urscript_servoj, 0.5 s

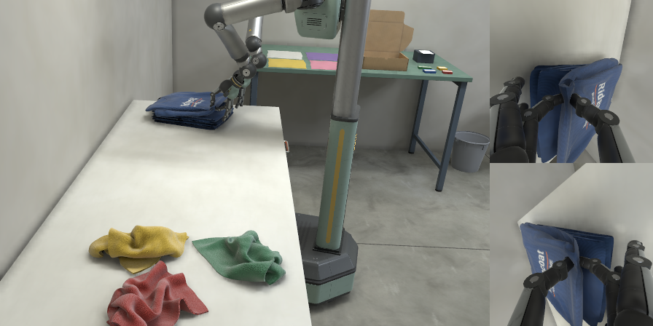R joints 77 22 -135 111 -35 -67 -15, 472 -119 910, 64 -1 -77, -77 -1 -64, 2, tips 0 -4 143, 23 89 140, 0 16 145, -23 78 145. L joints 76 17 -132 109 -46 -66 -5, 473 94 912, 65 1 -76, 76 1 65, 3, tips 0 5 144, 23 -78 145, 0 -15 145, -23 -78 145. Torso joints 926. Base. Camera -194 2203 1625, 21 -89 -41, -97 -25 5
servoj([1.3491, 0.3761, -2.3496, 1.9350, -0.6177, -1.1637, -0.2666]) # right
rq_move(251) # right
set_thumb([0.000, -0.004, 0.143]) # right
set_index([0.023, 0.089, 0.140]) # right
set_middle([0.000, 0.016, 0.145]) # right
set_ring([-0.023, 0.078, 0.145]) # right
servoj([1.3310, 0.2897, -2.3004, 1.8954, -0.7980, -1.1598, -0.0808]) # left
rq_move(250) # left
set_thumb([0.000, 0.005, 0.144]) # left
set_index([0.023, -0.078, 0.145]) # left
set_middle([0.000, -0.015, 0.145]) # left
set_ring([-0.023, -0.078, 0.145]) # left
set_torso([0.926])
set_base([0.000, 0.000, 0.0000])

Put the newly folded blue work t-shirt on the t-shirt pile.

servoj([1.3235, 0.3377, -2.4082, 1.9060, -0.5414, -1.1813, -0.2762]) # right
rq_move(255) # right
set_thumb([0.000, 0.018, 0.129]) # right
set_middle([0.000, -0.019, 0.125]) # right
servoj([1.3037, 0.2585, -2.3577, 1.8660, -0.7215, -1.1785, -0.0961]) # left
rq_move(255) # left
set_thumb([0.000, -0.019, 0.129]) # left
set_middle([0.000, 0.022, 0.123]) # left
set_base([0.000, 0.000, -0.0001])
